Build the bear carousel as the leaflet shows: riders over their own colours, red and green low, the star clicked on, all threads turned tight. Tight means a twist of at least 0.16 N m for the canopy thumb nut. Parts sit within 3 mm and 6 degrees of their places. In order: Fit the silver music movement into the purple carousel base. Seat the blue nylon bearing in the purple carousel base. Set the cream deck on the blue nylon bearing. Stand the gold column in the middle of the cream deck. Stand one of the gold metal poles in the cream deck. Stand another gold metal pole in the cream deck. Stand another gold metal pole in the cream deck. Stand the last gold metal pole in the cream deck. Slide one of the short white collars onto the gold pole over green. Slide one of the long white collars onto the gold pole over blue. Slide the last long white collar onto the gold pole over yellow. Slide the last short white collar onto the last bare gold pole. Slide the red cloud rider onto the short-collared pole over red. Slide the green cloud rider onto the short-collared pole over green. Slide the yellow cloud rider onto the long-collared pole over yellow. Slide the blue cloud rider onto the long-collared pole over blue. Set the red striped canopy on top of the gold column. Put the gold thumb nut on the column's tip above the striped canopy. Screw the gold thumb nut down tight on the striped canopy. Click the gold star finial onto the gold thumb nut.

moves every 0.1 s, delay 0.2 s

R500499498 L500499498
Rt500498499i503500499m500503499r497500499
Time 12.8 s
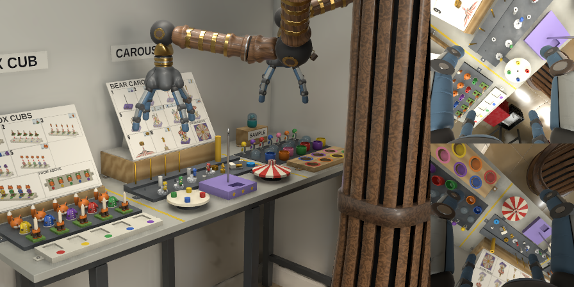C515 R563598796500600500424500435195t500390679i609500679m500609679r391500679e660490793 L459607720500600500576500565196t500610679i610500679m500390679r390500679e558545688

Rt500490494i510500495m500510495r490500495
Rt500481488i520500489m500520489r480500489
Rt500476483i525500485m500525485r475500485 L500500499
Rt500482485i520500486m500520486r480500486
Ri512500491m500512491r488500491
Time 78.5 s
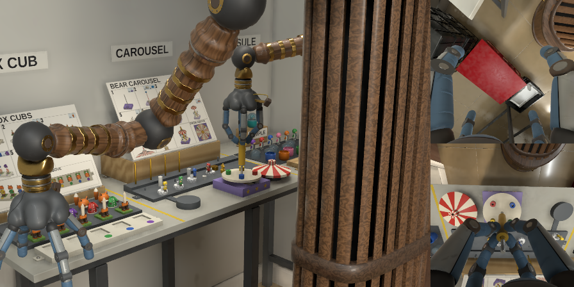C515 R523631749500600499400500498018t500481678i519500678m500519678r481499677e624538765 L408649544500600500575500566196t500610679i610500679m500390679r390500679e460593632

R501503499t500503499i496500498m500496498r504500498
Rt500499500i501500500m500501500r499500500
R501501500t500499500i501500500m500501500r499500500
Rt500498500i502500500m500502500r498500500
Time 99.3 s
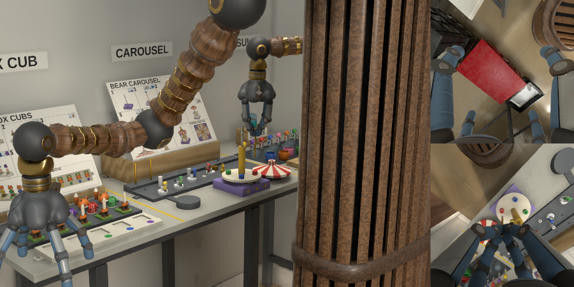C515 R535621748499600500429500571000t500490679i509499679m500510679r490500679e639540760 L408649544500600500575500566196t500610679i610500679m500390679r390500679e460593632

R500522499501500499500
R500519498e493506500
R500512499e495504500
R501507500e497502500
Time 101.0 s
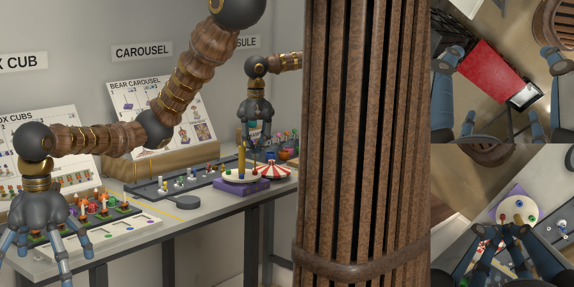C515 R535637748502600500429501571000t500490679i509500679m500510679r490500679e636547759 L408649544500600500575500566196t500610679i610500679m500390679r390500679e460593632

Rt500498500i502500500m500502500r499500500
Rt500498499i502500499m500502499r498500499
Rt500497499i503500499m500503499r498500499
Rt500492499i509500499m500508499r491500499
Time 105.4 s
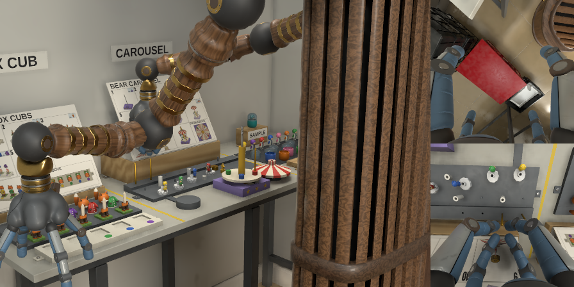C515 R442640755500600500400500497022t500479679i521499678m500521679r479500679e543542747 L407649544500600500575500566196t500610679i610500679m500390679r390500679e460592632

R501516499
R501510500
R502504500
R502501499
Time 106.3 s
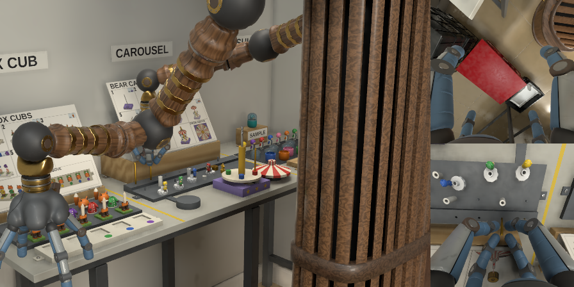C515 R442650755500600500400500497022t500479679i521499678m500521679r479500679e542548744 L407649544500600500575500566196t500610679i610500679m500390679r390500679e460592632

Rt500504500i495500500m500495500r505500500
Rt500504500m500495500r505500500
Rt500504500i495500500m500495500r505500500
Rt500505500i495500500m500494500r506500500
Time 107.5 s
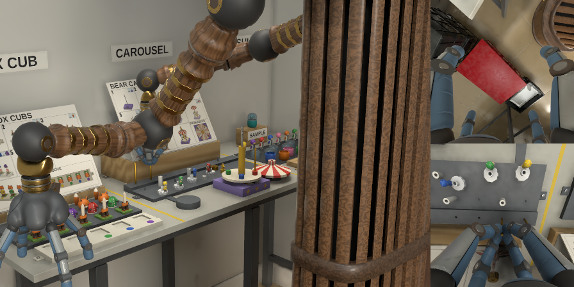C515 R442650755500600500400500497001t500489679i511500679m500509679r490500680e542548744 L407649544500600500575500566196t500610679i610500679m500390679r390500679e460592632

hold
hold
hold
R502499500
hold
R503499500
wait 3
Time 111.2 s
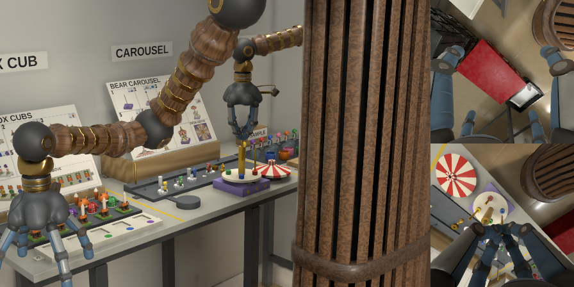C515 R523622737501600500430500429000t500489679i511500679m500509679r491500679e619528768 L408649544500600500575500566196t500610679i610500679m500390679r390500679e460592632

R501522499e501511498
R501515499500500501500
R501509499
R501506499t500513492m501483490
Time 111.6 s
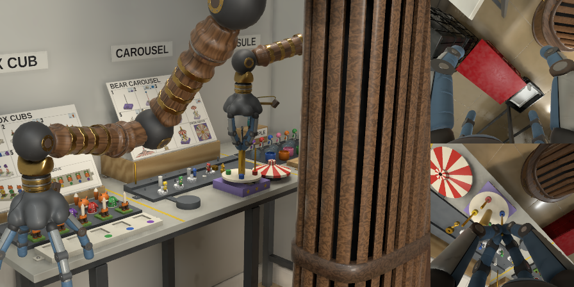C515 R522631737499600500430499429000t500489679i511500679m500509679r491500679e619533767 L408649544500600500575500566196t500610679i610500679m500390679r390500679e460592632

R501505499
R501504499
R501504499
hold
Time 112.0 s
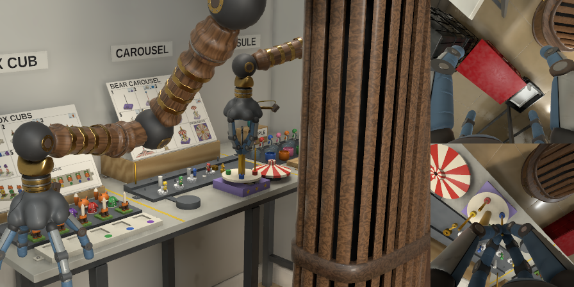C515 R523635737499600500430499429000t500489678i511500679m501509679r491500679e619535767 L408649544500600500575500566196t500610679i610500679m500390679r390500679e460592632

hold
R500499500
hold
hold
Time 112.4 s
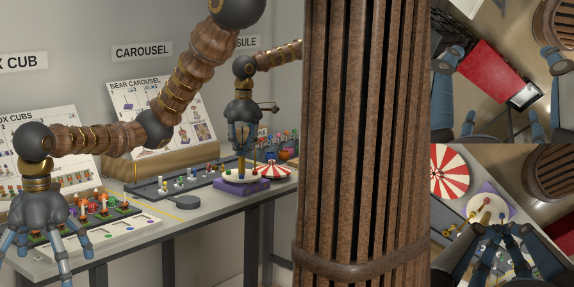C515 R523636737499600500430499429000t500489678i511500679m501509679r491500679e619536766 L408649544500600500575500566196t500610679i610500679m500390679r390500679e460592632

R501503499500500499500
R501506499500500498500t500510494i486499492m500487492r513499492
R501504499t500503498i495500497m500496497r505500497
R501501500t500499500i501500500m500501500r499500500
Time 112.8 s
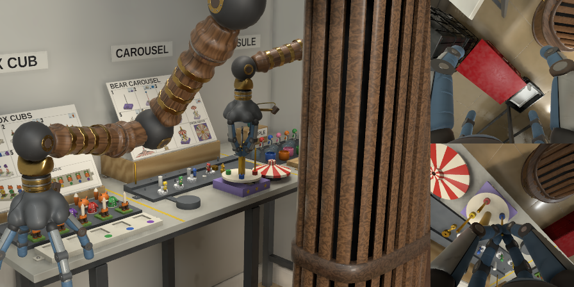C515 R523637737500600500430500429000t500489678i511500679m501509679r491500679e619536766 L408649544500600500575500566196t500610679i610500679m500390679r390500679e460592632

Rt500499500i501500500m500501500r499500500
Rt500498500i502500500m500502500r498500500
Rt500498500i502500500m500502500r498500500
Rt500494499i506500499m500507499r493500499
Rt500492500i508500500m500510500r490500500
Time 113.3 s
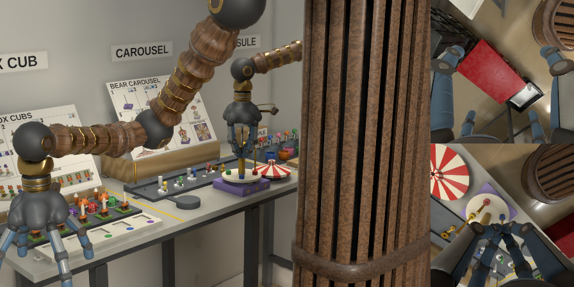C515 R523638737500600500430500429005t500487679i513500679m500511680r489500680e618537766 L408649544500600500575500566196t500610679i610500679m500390679r390500679e460592632

Rt500494500i506500500m500508500r492500500
hold
hold
hold
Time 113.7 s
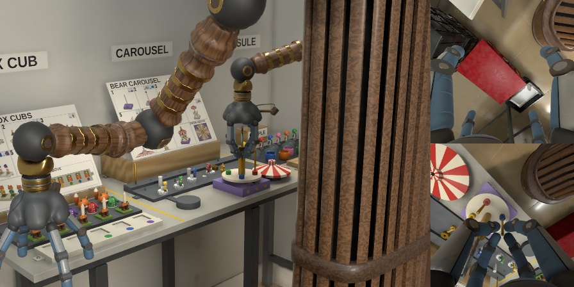C515 R523638737500600500430500429020t500480679i519500679m500519679r481500679e618537766 L408649544500600500575500566196t500610679i610500679m500390679r390500679e460592632

hold
hold
R500500499
hold
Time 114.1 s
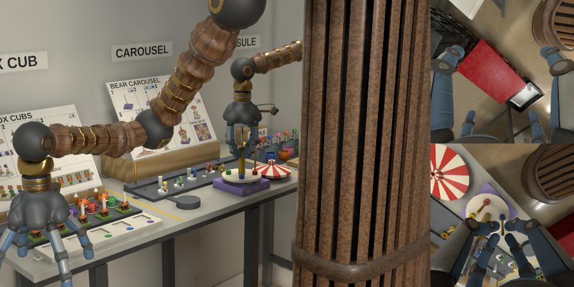C515 R523638737500600500430500429022t500479679i520500679m500521679r479500679e618537766 L408649544500600500575500566196t500610679i610500679m500390679r390500679e460592632

hold
hold
hold
R501488499
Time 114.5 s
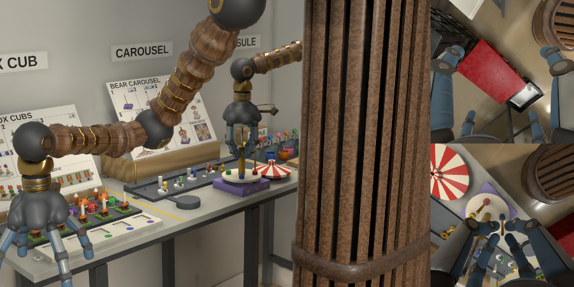C515 R522638737501600500430500429022t500479679i520500679m500521679r479500679e618537766 L408649544500600500575500566196t500610679i610500679m500390679r390500679e460592632

R500476498
R494472496500501500500
R487474493500503500500
R474480489500506500500e471495504
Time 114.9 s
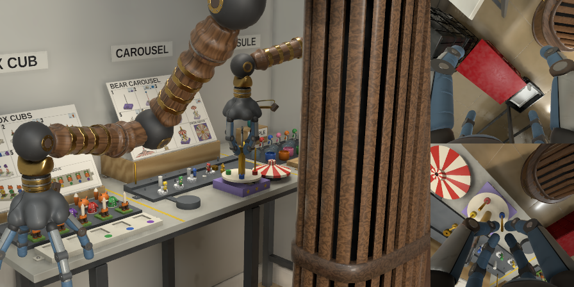C515 R522633737500600500429500429022t500479679i520500679m500521679r479500679e618534767 L408649544500600500575500566196t500610679i610500679m500390679r390500679e460592632

R462486486500509500500e459500503
R454493486500511500500e451508499
R451498488500512500500e448510496
R450502491500512500500e448511493
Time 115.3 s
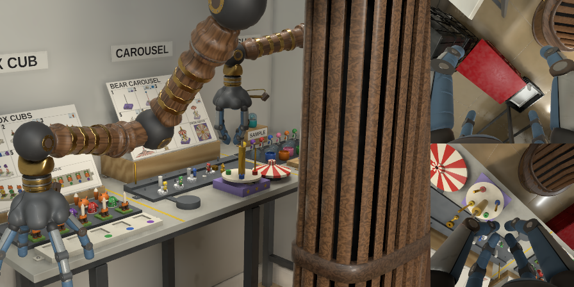C515 R511624733500600500423500436022t500479679i520500679m500521679r479500679e607532768 L408649544500600500575500566196t500610679i610500679m500390679r390500679e460593632

R450504494500512501500e452511491
R450506496501512501500e452511488
R450507499501512501500e453509486
R450509503501512501500e457508485
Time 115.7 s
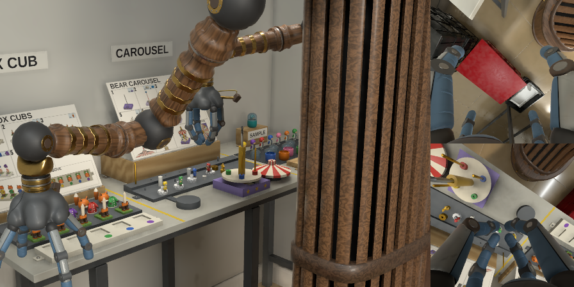C515 R489625729501600499413500451022t500479679i520500679m500521679r479500679e584536766 L407649544500600500575500566196t500610679i610500679m500390679r390500679e460593632

R451510506501512501500e457508483
R451511508501512502500e458507481
R452510511501512502500e459506479
R453511515501512502500e459505477
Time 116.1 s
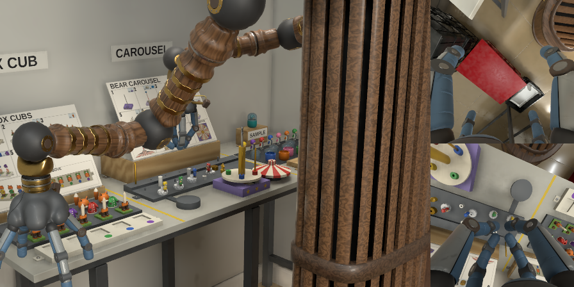C515 R469628729502600499406501466022t500479679i520500679m500521679r479500679e564540759 L407649544500600500575500566196t500610679i610500679m500390679r390500679e460593632

R454512517501512502500
R458513519501511502500
R464513520502510501500
R473511517502507502500
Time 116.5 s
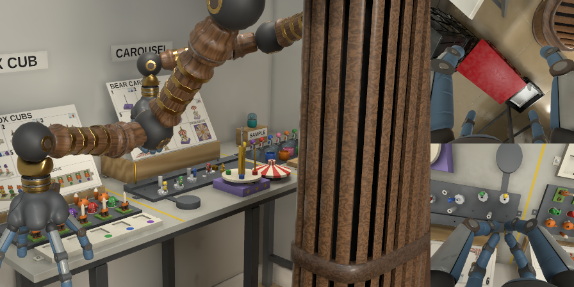C515 R444634735501600499401501487022t500479679i520500679m500521679r479500679e545542748 L407649544500600500575500566196t500610679i610500679m500390679r390500679e460593632

R483509512
R493505508
hold
R502499502501500501500
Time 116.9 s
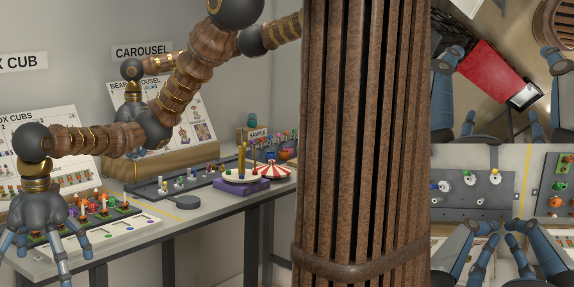C515 R431639742501600499400501497022t500479679i520500679m500521679r479500679e532544738 L407649544500600500575500566196t500610679i610500679m500390679r390500679e460593632

hold
hold
hold
hold
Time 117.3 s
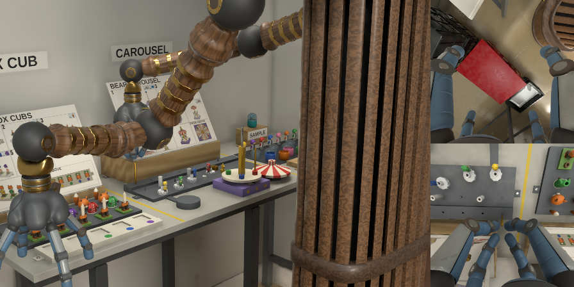C515 R430640743500600500400500497022t500479679i520500679m500521679r479500679e532544737 L407649544500600500575500566196t500610679i610500679m500390679r390500679e460593632

hold
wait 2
R502506500
R503513500e492505492
R503518500e491507490
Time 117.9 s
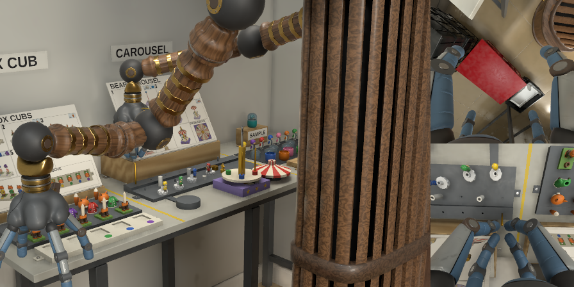C515 R430640743500600501400500497022t500479679i520500679m500521679r479500679e532544737 L407649544500600500575500566196t500610679i610500679m500390679r390500679e460593632

R502517500e493508490
R502513499
R502507500
R502503500
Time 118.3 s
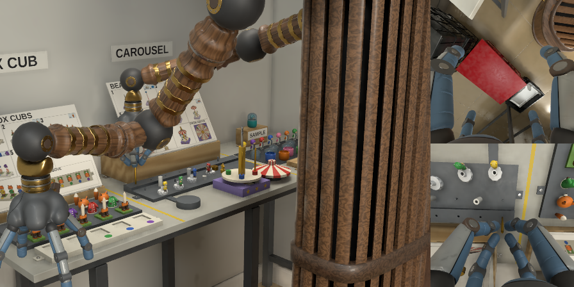C515 R430648743500600500400500497022t500479679i520500679m500521679r479500679e531547735 L407649544500600500575500566196t500610679i610500679m500390679r390500679e460593632

hold
hold
Rt500502500i497500500m500497500r504500500
Rt500505500i495500500m500494500r506500500
hold
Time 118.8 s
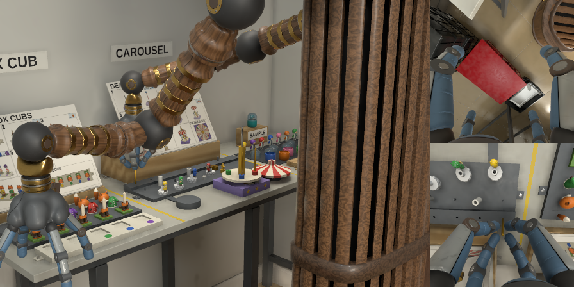C515 R430650743500600500400500497022t500479679i520500679m500521679r479500679e531548734 L407649544500600500575500566196t500610679i610500679m500390679r390500679e460593632

Rt500505500i495500500m500494499r506500499
Rt500505500i495500500m500494499r506500499
Rt500505500i495500500m500494500r506500500
Rt500505500i494500500m500495500r505500500
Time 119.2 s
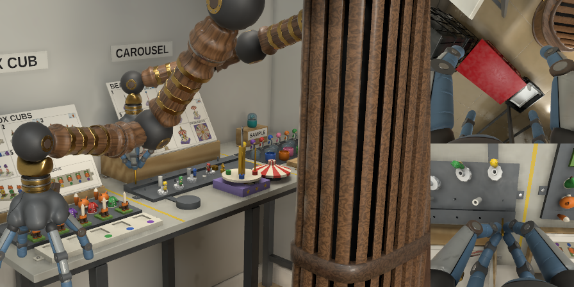C515 R430650743500600501400500497010t500485679i515500679m500514679r486500679e531548734 L407649544500600500575500566196t500610679i610500679m500390679r390500679e460593632

Rt500505500i494500500m500494500r506500500
Rt500501499i497500498m500497498r503500498
Rt500505496i491500494m500491494r509500494
Rt500510493i485500489m500484489r516500489
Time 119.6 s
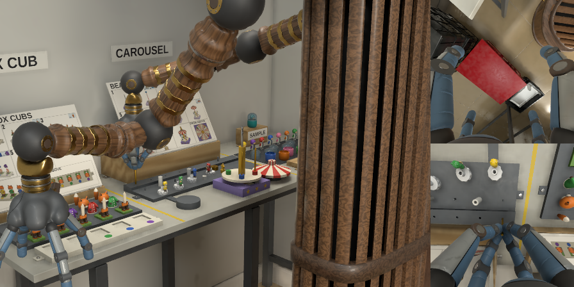C515 R430650743500600501400500497003t500489680i512500681m500511680r489500680e531548734 L407649544500600500575500566196t500610679i610500679m500390679r390500679e460593632

Rt500513492i481501488m500481488r519501488
Rm500482489
hold
Ri482500489r518500489
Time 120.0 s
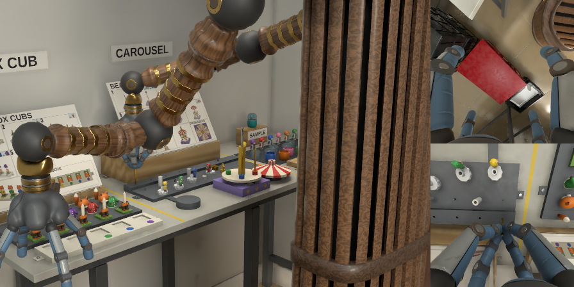C515 R430650743500600500400500497000t500490678i511500679m500510679r491500679e531548734 L407649544500600500575500566196t500610679i610500679m500390679r390500679e460593632

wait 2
R501487500
R502476500
R507473500
R514476500499501500500
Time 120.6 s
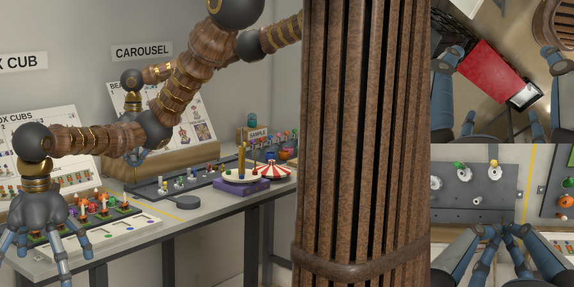C515 R430646743500600501400500497000t500490678i511500679m500510679r491500679e531547735 L407649544500600500575500566196t500610679i610500679m500390679r390500679e460593632

R525478502499506500500e520493521
R536481503499511499500e532493526
R545483503499514499500e539498527
R550484503499515499500e544500526
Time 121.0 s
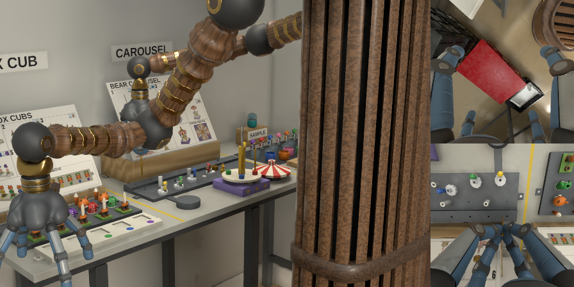C515 R438636744499600501400499503000t500490678i511500679m500510679r491500679e539543743 L407649544500600500575500566196t500610679i610500679m500390679r390500679e460593632

R552486504499515499500e546499524
R552487504499515499500
R551488504499516499500
R552488504499516499500
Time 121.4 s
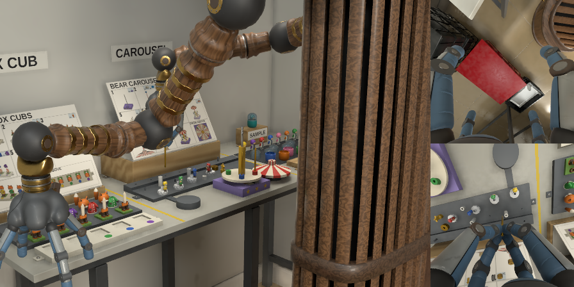C515 R459630745499600501403499525000t500490678i511500679m500510679r491500679e560542756 L408649544500600500575500566196t500610679i610500679m500390679r390500679e460593632

R552489504499515499500e546500512
R552490504499515499500e545498510
R552490504499516499500
R552491503499515498500
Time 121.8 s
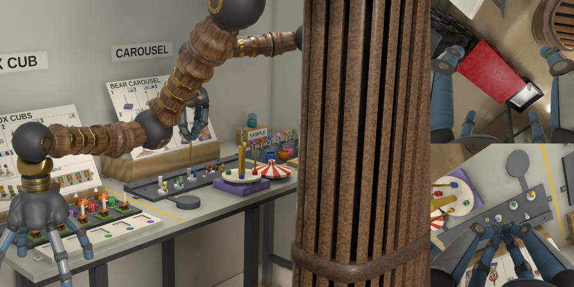C515 R481625747499600500412499547000t500490678i511500679m500510679r491500679e582543763 L407649544500600500575500566196t500610679i610500679m500390679r390500679e460593632

R550492503499514498500
R546495503499513499500e540502499
R536499502499509499500e532500499
R524501502500504499500
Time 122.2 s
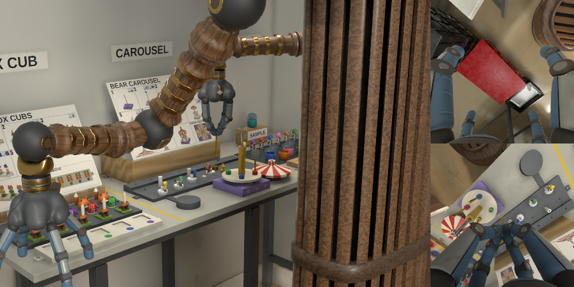C515 R503621749500600500425500566000t500490678i511500679m500510679r491500679e604544765 L408649544500600500575500566196t500610679i610500679m500390679r390500679e460593632

R512502501500502499500
hold
hold
hold
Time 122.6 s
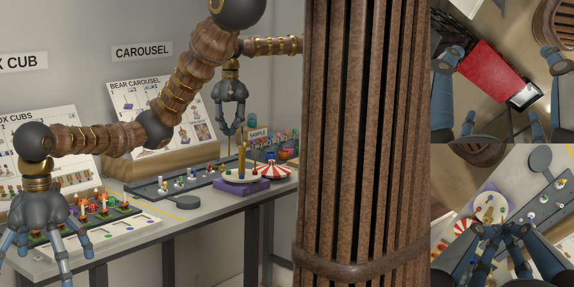C515 R512621749500600500429500571000t500490678i511500679m500510679r491500679e615544764 L408649544500600500575500566196t500610679i610500679m500390679r390500679e460593632

hold
hold
R501499498
hold
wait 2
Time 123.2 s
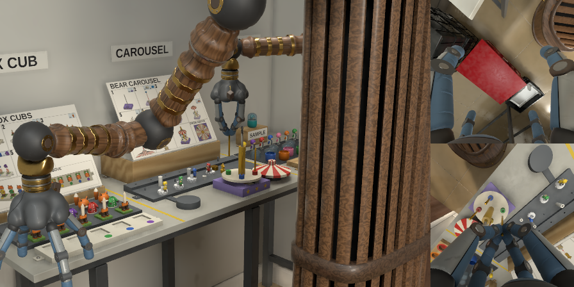C515 R512621749500600500429500571000t500490678i511500679m500510679r491500679e615544765 L408649544500600500575500566196t500610679i610500679m500390679r390500679e460593632

R500509499
R500519499
R500523500
R500522500501499500500
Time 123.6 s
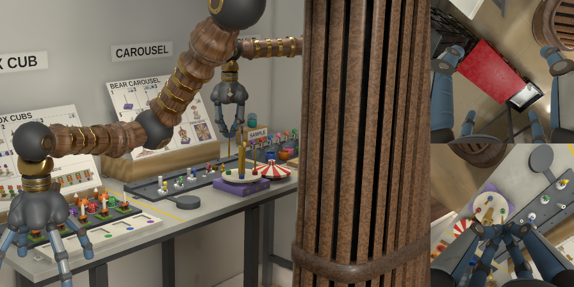C515 R512624749500600500429501571000t500490678i511500679m500510679r491500679e615545764 L408649544500600500575500566196t500610679i610500679m500390679r390500679e460593632

R501516499
R501509498
R501506499
R501505500
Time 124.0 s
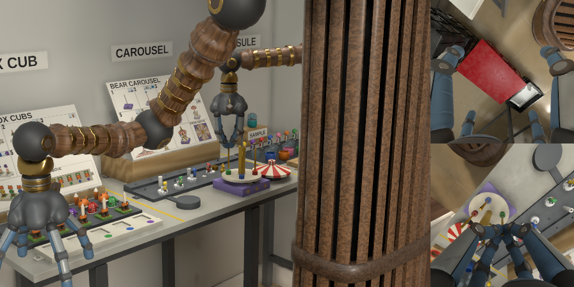C515 R512633749501600500429500570000t500490678i511500679m500510679r491500679e614550762 L408649544500600500575500566196t500610679i610500679m500390679r390500679e460593632

R501504500e499500500
R501503500e499499500
R500502499e498500500
hold
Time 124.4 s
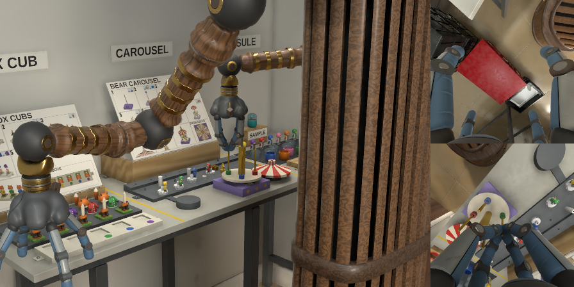C515 R512635749500600500429500570000t500490678i511500679m500510679r491500679e614551762 L408649544500600500575500566196t500610679i610500679m500390679r390500679e460593632

R501499499
hold
hold
R501503499499500501500
R500506499498500501500t500509495i486499492m500487493r513500492
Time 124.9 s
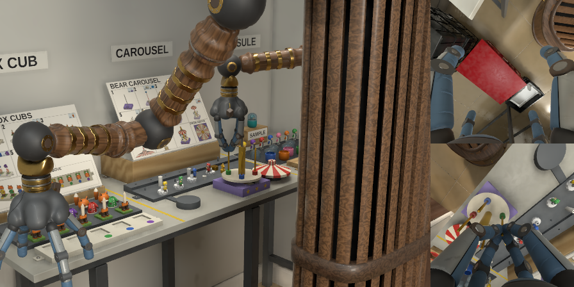C515 R512636749500600500429500570000t500490678i511500679m500510679r491500679e614551762 L408649544500600500575500566196t500610679i610500679m500390679r390500679e460592632

R501504499t500503499i495500498m500496498r505500498
R501501499t500499500i501500500m500501500r499500500
Rt500499500i501500500r499500500
Rt500498499i502500499m500502499r498500499
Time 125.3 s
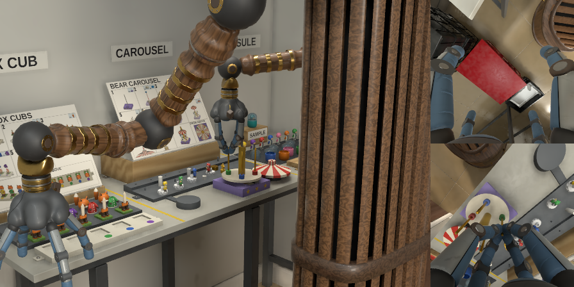C515 R512638749500600499429501570002t500489679i511499679m500510679r490499679e615552761 L408649544500600500575500566196t500610679i610500679m500390679r390500679e460592632

Rt500498499i502500499m500502499r498500499
Rt500494499i506500499m500507499r493500499
Rt500492500i508500500m500509500r491500500
Rt500494501
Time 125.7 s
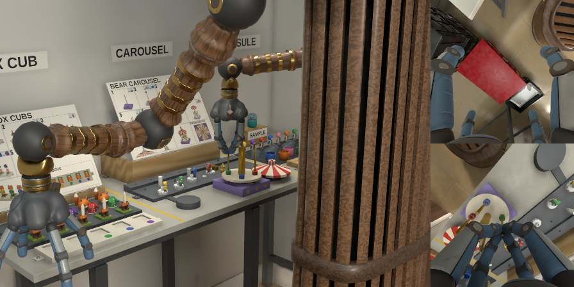C515 R512638749500600499429501570006t500486678i514500679m500512678r488499678e615552761 L408649544500600500575500566196t500610679i610500679m500390679r390500679e460592632

hold
hold
hold
hold
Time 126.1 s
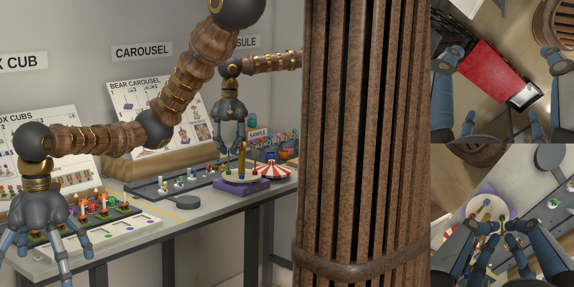C515 R512638749500600499429501570021t500480679i521500679m500521678r480499679e615552761 L408649544500600500575500566196t500610679i610500679m500390679r390500679e460592632

R501488499
R500475500t500498500i502500500m500502500r498501500
R498466503500498500500e496482508
R497464508500496499500e494478509
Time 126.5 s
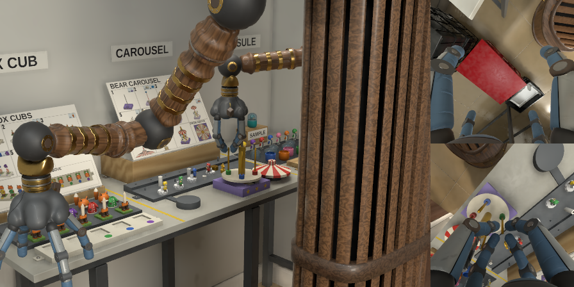C515 R512634749500600499429501570022t500479679i521500679m500521678r479500679e615552762 L408649544500600500575500566196t500610679i610500679m500390679r390500679e460593632

R494469517500495500500r499500500e492479508
R491478525500493500500
R491491536500492500500
R492501544500491500500
